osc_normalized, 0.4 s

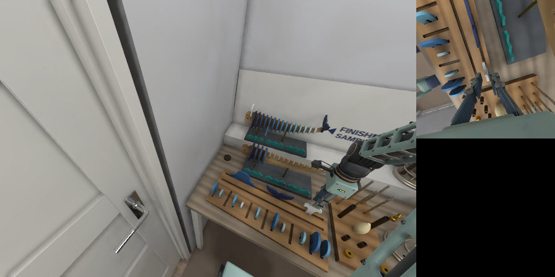R 456 -105 117, 0 0 -100, 100 -9 0, 22. Base. Camera -4 173 699, 69 34 -64, 44 -90 0

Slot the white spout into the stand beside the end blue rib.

[0.000, -0.015, -0.171, 0.000, 0.000, 0.000, 0.68, 0.000, 0.000, 0.000]
